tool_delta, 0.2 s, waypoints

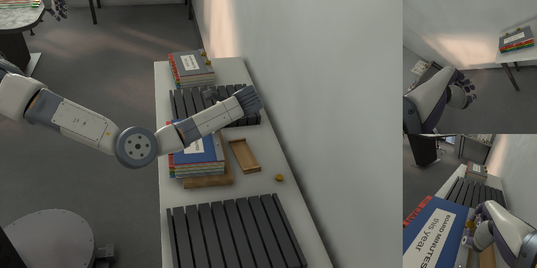R 43 718 863, -34 94 0, -1 0 100, 10, tips 18 29 107, 18 63 108, 6 45 63, -10 43 56, -22 42 51. L -545 536 1319, 11 99 13, -67 17 -73, 10, tips 15 -35 124, 21 -59 126, 4 -60 125, -12 -60 121, -28 -62 109. Base. Camera 818, 0 65 76, 100 0 0

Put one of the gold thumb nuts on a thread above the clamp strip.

R499499500488500533490t500510495i502487493m500500501r500499500l501500501 L500501500500500500501t500500500i500500500m500500500r500500500l500500500 B500500500
